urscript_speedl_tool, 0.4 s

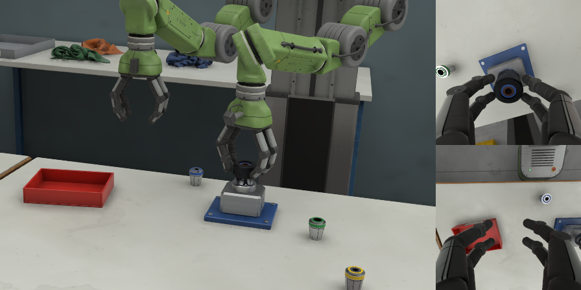R -157 372 1406, 0 100 0, 98 0 -20, 52, tips 18 -34 147, 18 33 147, -18 33 147, -18 -33 147. L 81 436 1263, 0 100 1, -83 0 55, 46, tips 19 31 147, 18 -31 146, -18 -31 147, -18 31 147. Base. Camera 544, 2 30 96, 100 -5 0

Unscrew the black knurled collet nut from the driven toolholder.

speedl(in_tool([0.000, 0.000, 0.000, 0.00, 0.00, 0.00]), a=5) # right
rq_move(150) # right
set_thumb([0.000, 0.000, 0.000]) # right
set_index([0.000, 0.000, 0.000]) # right
set_middle([0.000, 0.000, 0.000]) # right
set_ring([0.000, 0.000, 0.000]) # right
speedl(in_tool([0.001, -0.001, 0.001, 0.01, 0.00, 1.79]), a=5) # left
rq_move(181) # left
set_thumb([0.000, -0.015, 0.000]) # left
set_index([0.000, 0.011, 0.003]) # left
set_middle([0.000, 0.015, 0.000]) # left
set_ring([0.000, -0.011, 0.001]) # left
set_base([0.000, 0.000, 0.000])
